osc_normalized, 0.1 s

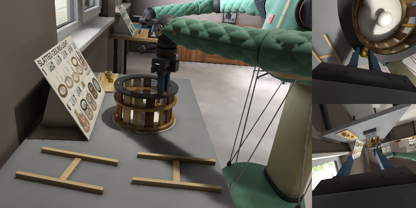R 702 -524 973, 15 89 -42, -99 17 1, 66. L 674 336 919, -1 0 -100, -54 -84 0, 26. Camera 791 1214 1259, -10 -91 -41, -99 8 8

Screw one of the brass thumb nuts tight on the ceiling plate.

[0.001, 0.001, 0.000, 0.000, 0.000, 0.000, -0.21, 0.000, 0.002, 0.002, -0.002, 0.001, -0.015, 1.00]
